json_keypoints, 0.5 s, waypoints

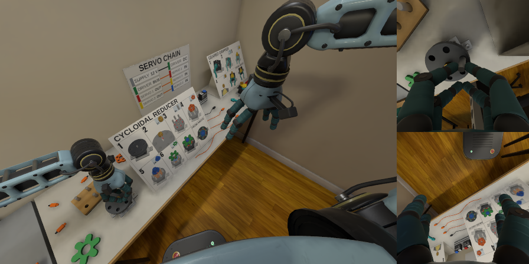R 344 -224 350, 0 0 -100, 0 100 0, 112, tips 19 -66 131, 19 66 131, -19 66 131, -19 -66 131. L 351 205 97, -17 -1 -99, 7 -100 -1, 8, tips 19 10 131, 19 -14 132, -19 -7 131, -19 7 131. Base. Camera 128 -20 629, 63 -17 -76, -26 -96 0
{"right": {"points": [344.2, -224.7, 470.2, 344.0, -290.3, 350.0, 344.0, -158.6, 350.3], "thumb": [18.6, -65.8, 131.2], "index": [18.6, 65.7, 131.2], "middle": [-18.6, 65.7, 131.2], "ring": [-18.6, -65.7, 131.2]}, "left": {"points": [371.3, 205.8, 215.6, 351.8, 191.2, 97.3, 349.8, 218.8, 97.4], "thumb": [18.5, 9.8, 131.5], "index": [18.6, -14.1, 131.6], "middle": [-18.6, -6.6, 130.8], "ring": [-18.6, 6.6, 130.6]}, "base": [0.0, 0.0, 0.000]}

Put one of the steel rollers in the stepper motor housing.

{"right": {"points": [344.0, -224.7, 470.2, 343.9, -290.3, 350.1, 343.9, -158.6, 350.3]}, "left": {"points": [370.6, 204.7, 204.4, 350.9, 193.9, 86.1, 349.5, 213.8, 86.2], "thumb": [18.5, 4.9, 130.3], "index": [18.6, -6.3, 129.1], "middle": [-18.6, -3.6, 129.4], "ring": [-18.6, 3.5, 129.3]}, "base": [0.1, 0.0, 0.000]}
